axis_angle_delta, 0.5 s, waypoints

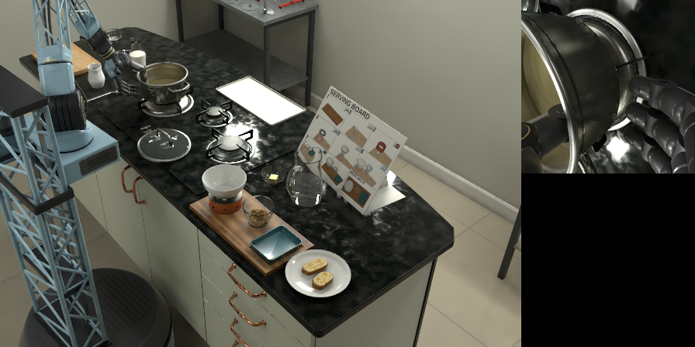R 579 362 102, 45 -30 -84, -68 49 -54, 36, tips 0 -31 176, 30 28 178, 0 28 178, -30 29 178. Base. Camera -680 -1660 1367, 56 57 -60, 71 -70 0

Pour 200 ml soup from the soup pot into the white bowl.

gripper: 1.8; thumb: 0.0 0.9 0.0; index: 0.0 -0.9 0.0; middle: 0.0 -0.9 0.0; ring: 0.0 -0.8 0.0
base: 0.0 0.0 0.0
